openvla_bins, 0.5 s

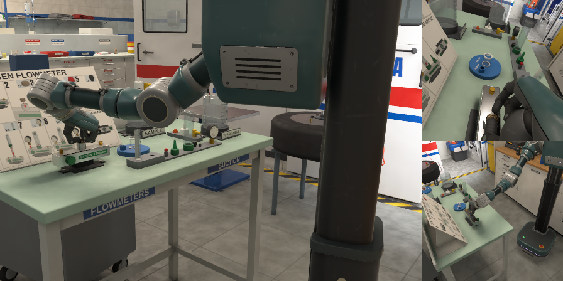R -375 10 1234, -20 81 55, 82 -17 55, 3, tips 19 35 104, 18 62 108, 7 45 63, -10 43 56, -22 41 51. Base. Camera 395, 2 -97 -25

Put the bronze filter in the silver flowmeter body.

128 126 128 128 128 128 1 128 128 129 128 130 130 128 128 128 128 128 128 127 129 128 128 128 128
